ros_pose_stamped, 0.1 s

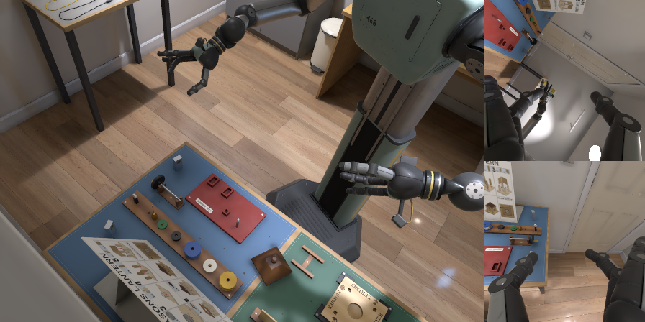R 557 -347 1078, 87 14 -48, 29 -93 25, 76, tips 0 -52 145, 23 103 129, 0 41 147, -23 103 129. L 423 249 1239, 63 -73 -25, 50 13 86, 76, tips 0 52 145, 23 -101 130, 0 -41 147, -23 -101 130. Base. Camera 897 491 1847, -37 -48 -79, -86 50 9
right_pose: {position: {x: 0.5575, y: -0.3467, z: 1.0778}, orientation: {x: 0.838, y: 0.189, z: 0.510, w: 0.031}}
right_gripper: {position: 0.0760}
right_thumb: {thumb_x: 0.0000, thumb_y: -0.0524, thumb_z: 0.1453}
right_index: {index_x: 0.0230, index_y: 0.1026, index_z: 0.1292}
right_middle: {middle_x: 0.0000, middle_y: 0.0413, middle_z: 0.1466}
right_ring: {ring_x: -0.0230, ring_y: 0.1026, ring_z: 0.1292}
left_pose: {position: {x: 0.4231, y: 0.2493, z: 1.2394}, orientation: {x: 0.654, y: 0.445, z: 0.070, w: 0.608}}
left_gripper: {position: 0.0757}
left_thumb: {thumb_x: 0.0000, thumb_y: 0.0522, thumb_z: 0.1449}
left_index: {index_x: 0.0230, index_y: -0.1014, index_z: 0.1304}
left_middle: {middle_x: 0.0000, middle_y: -0.0412, middle_z: 0.1468}
left_ring: {ring_x: -0.0230, ring_y: -0.1014, ring_z: 0.1304}
base: {forward: 0.0000, left: 0.0000, turn_left: 0.000}

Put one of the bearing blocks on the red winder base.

right_pose: {position: {x: 0.5594, y: -0.3379, z: 1.0710}, orientation: {x: 0.852, y: 0.149, z: 0.500, w: 0.044}}
right_gripper: {position: 0.0573}
right_thumb: {thumb_x: 0.0000, thumb_y: -0.0434, thumb_z: 0.1453}
right_index: {index_x: 0.0230, index_y: 0.1029, index_z: 0.1291}
right_middle: {middle_x: 0.0000, middle_y: 0.0293, middle_z: 0.1466}
right_ring: {ring_x: -0.0230, ring_y: 0.1029, ring_z: 0.1291}
left_pose: {position: {x: 0.4336, y: 0.2415, z: 1.2349}, orientation: {x: 0.542, y: 0.555, z: -0.043, w: 0.629}}
left_gripper: {position: 0.0568}
left_thumb: {thumb_x: 0.0000, thumb_y: 0.0432, thumb_z: 0.1450}
left_index: {index_x: 0.0230, index_y: -0.1031, index_z: 0.1287}
left_middle: {middle_x: 0.0000, middle_y: -0.0292, middle_z: 0.1468}
left_ring: {ring_x: -0.0230, ring_y: -0.1031, ring_z: 0.1287}
